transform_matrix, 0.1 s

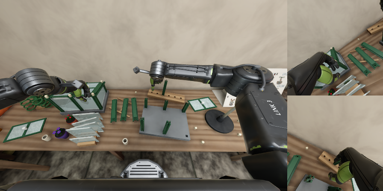R 561 -64 212, 1 1 -100, 98 -21 1, 25, tips 15 19 124, 15 74 125, 6 44 75, -10 40 66, -22 39 60. L 421 302 264, 0 0 -100, -100 0 0, 12, tips 15 -33 124, 24 -61 125, 6 -60 125, -10 -40 66, -21 -39 59. Base. Head 0 49. Camera 101 2 647, 66 0 -75, 0 -100 0
right matrix: 0.206 0.979 0.008 0.561 0.979 -0.206 0.011 -0.064 0.013 0.006 -1.000 0.212; gripper: 0.025; thumb: 0.015 0.019 0.124; index: 0.015 0.074 0.125; middle: 0.006 0.044 0.075; ring: -0.010 0.040 0.066; little: -0.022 0.039 0.060
left matrix: 0.000 -1.000 -0.001 0.421 -1.000 0.000 0.000 0.302 0.000 0.001 -1.000 0.264; gripper: 0.012; thumb: 0.015 -0.033 0.124; index: 0.024 -0.061 0.125; middle: 0.006 -0.060 0.125; ring: -0.010 -0.040 0.066; little: -0.021 -0.039 0.059
base: 0.000 0.000 0.000
head: -0.001 0.851

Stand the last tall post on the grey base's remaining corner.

right matrix: 0.220 0.975 0.013 0.593 0.975 -0.220 0.011 -0.098 0.013 0.010 -1.000 0.223; index: 0.015 0.075 0.125; middle: 0.006 0.043 0.074; ring: -0.010 0.041 0.066; little: -0.021 0.039 0.060
left matrix: 0.000 -1.000 -0.001 0.421 -1.000 0.000 0.001 0.302 -0.001 0.001 -1.000 0.264; index: 0.024 -0.060 0.125; middle: 0.007 -0.060 0.125; little: -0.021 -0.039 0.060
